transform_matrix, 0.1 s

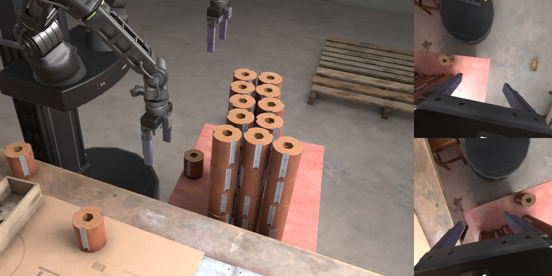R 461 -230 288, 0 0 -100, 0 100 0, 110. L 449 279 423, 0 0 -100, 0 100 0, 110. Camera 938 -1107 1101, -27 74 -61, 93 37 4
right matrix: -1.000 0.000 -0.005 0.461 0.000 1.000 -0.002 -0.230 0.004 -0.002 -1.000 0.288; gripper: 0.110
left matrix: -1.000 0.000 -0.002 0.449 0.000 1.000 0.002 0.279 0.002 0.002 -1.000 0.423; gripper: 0.110

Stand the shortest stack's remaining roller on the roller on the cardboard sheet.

right matrix: -1.000 0.000 -0.002 0.465 0.000 1.000 0.002 -0.183 0.002 0.002 -1.000 0.267
left matrix: -1.000 0.000 -0.001 0.449 0.000 1.000 0.001 0.279 0.001 0.001 -1.000 0.423
